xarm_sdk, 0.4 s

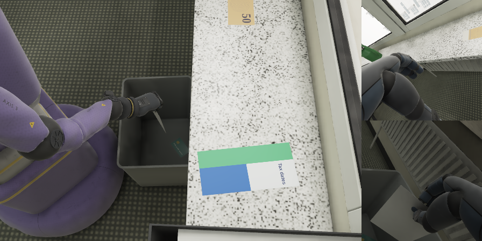R 413 -246 461, 18 -5 -98, 96 -20 19, 0, tips 17 34 104, 26 43 106, 7 43 106. L 527 -22 946, 0 0 -100, -100 0 0, 83, tips 17 11 104, 26 -92 107, 7 -92 107. Camera 188 -694 1417, 25 33 -91, 74 -67 -4
right.set_servo_cartesian([413.5, -246.1, 460.5, 169.1, 0.6, 77.9])
right.set_gripper_position(0)
right.move_thumb(17.3, 33.7, 103.8)
right.move_index(26.3, 43.3, 105.6)
right.move_middle(7.2, 43.3, 105.7)
left.set_servo_cartesian([526.9, -22.2, 945.7, 179.9, 0.1, -89.9])
left.set_gripper_position(850)
left.move_thumb(16.8, 10.8, 104.2)
left.move_index(26.3, -91.8, 106.6)
left.move_middle(7.2, -91.8, 106.6)

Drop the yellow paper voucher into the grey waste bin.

right.set_servo_cartesian([413.7, -245.1, 450.7, 169.2, 0.6, 77.8])
right.move_thumb(20.2, 54.6, 93.6)
right.move_index(26.3, 25.1, 93.4)
right.move_middle(7.2, 33.2, 100.4)
left.set_servo_cartesian([526.7, -22.4, 945.8, 180.0, 0.1, -89.9])
